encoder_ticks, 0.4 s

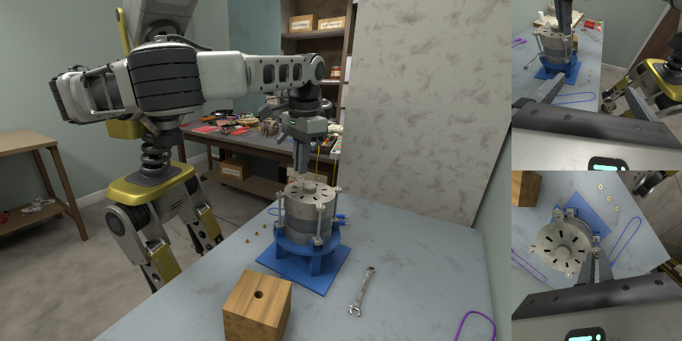R joints 98 15 -92 87 -83 91 -156, 448 -11 205, 0 0 -100, -74 67 0, 9. L joints 80 72 -97 99 -22 69 -99, 374 194 198, -18 -92 -35, -98 19 0, 110. Torso joints 417. Base. Camera 592 -541 426, -41 83 -39, 90 43 -2
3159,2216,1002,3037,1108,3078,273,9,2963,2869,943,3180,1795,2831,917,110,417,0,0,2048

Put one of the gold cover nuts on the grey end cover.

3153,2217,998,3039,1103,3072,274,0,2963,2868,943,3180,1795,2831,917,110,417,0,0,2048
